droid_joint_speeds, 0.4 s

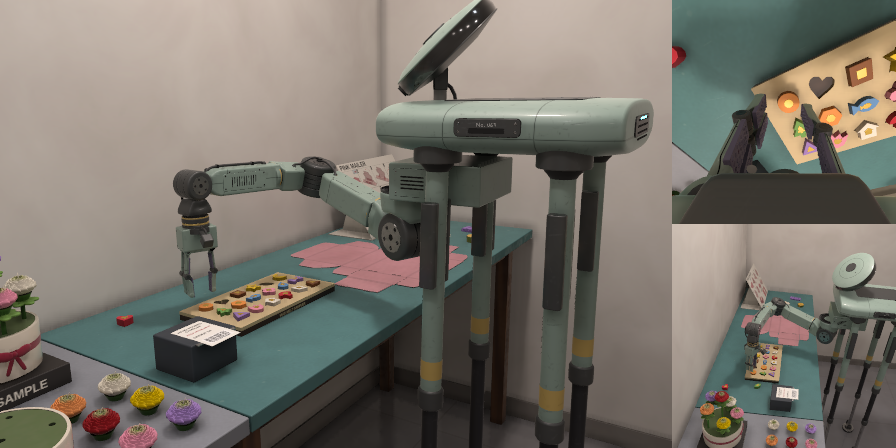R joints 23 105 -85 101 106 -92 104, 661 241 880, -1 0 -100, -43 -90 1, 44. Torso joints 589. Base. Camera -382 1212 1331, 54 -81 -22, -83 -55 -2

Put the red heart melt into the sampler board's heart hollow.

[-0.72, -0.08, -0.17, -1.17, -0.14, -0.11, -1.19, 0.63, -0.002, 0.000, 0.000, 0.000]
